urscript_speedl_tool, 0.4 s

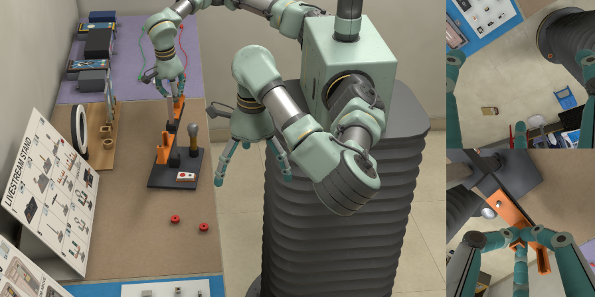R -161 951 1589, 10 99 6, -29 -3 96, 1, tips 0 -9 144, 6 3 143, -8 6 144. L 51 770 1003, 0 100 0, -8 0 100, 142, tips 0 82 147, 71 -41 147, -71 -41 147. Base. Camera 1959, -1 59 81, 100 1 0

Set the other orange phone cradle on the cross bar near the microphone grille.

speedl(in_tool([0.001, 0.004, 0.006, 0.00, 0.00, -0.05]), a=5) # right
rq_move(204) # right
set_thumb([0.000, 0.000, 0.000]) # right
set_index([0.000, 0.000, 0.000]) # right
set_middle([0.000, 0.000, 0.000]) # right
speedl(in_tool([0.000, 0.000, 0.000, 0.00, 0.00, 0.00]), a=5) # left
rq_move(0) # left
set_thumb([0.000, 0.000, 0.000]) # left
set_index([0.000, 0.000, 0.000]) # left
set_middle([0.000, 0.000, 0.000]) # left
set_base([0.000, 0.000, 0.000])
